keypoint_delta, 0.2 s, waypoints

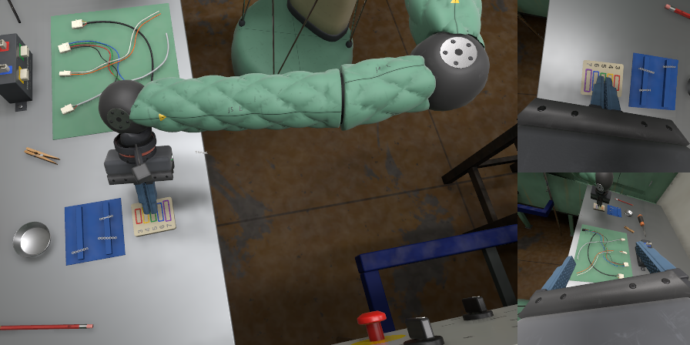R -269 539 735, 9 46 -88, -86 -41 -30, 110. L -172 745 206, 6 82 -56, -99 0 -10, 2. Camera 779, 5 94 35, 100 -5 0

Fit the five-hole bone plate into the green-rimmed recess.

R500500500500500500500500500 L501496500485500499511500500
